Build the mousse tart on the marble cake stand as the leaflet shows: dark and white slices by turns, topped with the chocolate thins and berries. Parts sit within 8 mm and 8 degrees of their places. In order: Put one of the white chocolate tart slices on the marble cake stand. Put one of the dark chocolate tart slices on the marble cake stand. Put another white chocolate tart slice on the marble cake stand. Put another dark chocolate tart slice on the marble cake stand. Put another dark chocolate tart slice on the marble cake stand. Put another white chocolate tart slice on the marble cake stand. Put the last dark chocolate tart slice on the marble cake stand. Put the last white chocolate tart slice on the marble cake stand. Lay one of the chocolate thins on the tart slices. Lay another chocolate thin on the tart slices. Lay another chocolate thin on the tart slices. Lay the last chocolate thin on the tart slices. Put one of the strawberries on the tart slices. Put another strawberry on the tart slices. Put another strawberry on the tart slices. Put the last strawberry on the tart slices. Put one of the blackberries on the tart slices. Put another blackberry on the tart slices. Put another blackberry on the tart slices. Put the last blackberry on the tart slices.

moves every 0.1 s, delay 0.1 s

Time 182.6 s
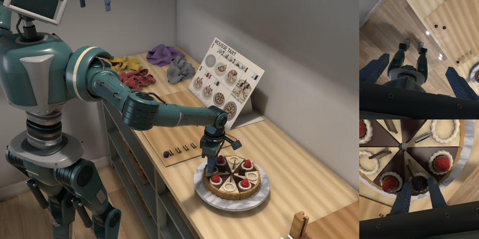C535 R524712481500600500461500408032e470625440 L413606595499600500590501456110e340565591

R497484504500501500500e494499496
R491480515500503500500e497499498
R484481527500506500500e500498500
R479485537500508500500e506496505
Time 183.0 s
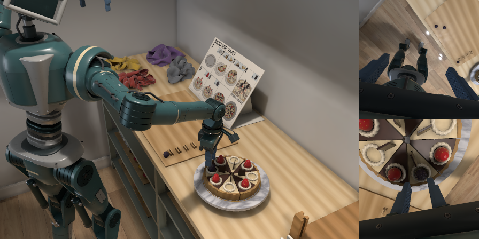C535 R521706485500600500458500409032e468624439 L413605595499600500590501456110e340565591

R475490543500510500500e511500508
R472494547500510500500e515503510
R472495548500510500500e519504513
R472498547500510500500e523505518
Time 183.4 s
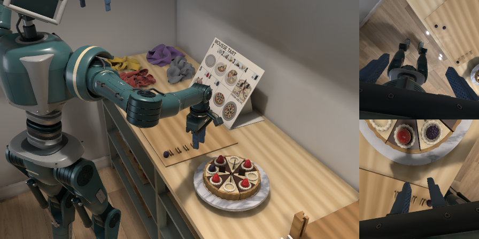C535 R511702503501600500446500416032e472624441 L413605595499600500590501456110e340565591

R473499547500511500500e526506522
R473499547501511500500e527508526
R472500547501511501500
R471501547500511500500
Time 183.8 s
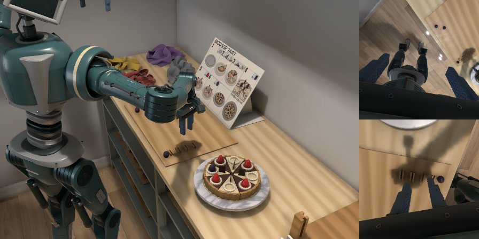C535 R500701523500600500434500425032e483627450 L413606595499600500590501456110e340565591

R472501547500510500500
R472502547501510500500
R471503548501511500500
R471503548500511500500
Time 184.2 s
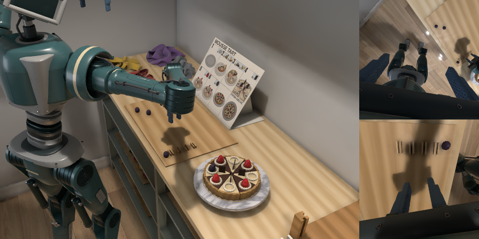C535 R488701543500600500423500436032e496631467 L413606595499600500590501456110e340565591

R473503547500511500500
R472504546500511500500e513510557
R471505547501511500500e508507559
R472505547501510500500e503508558
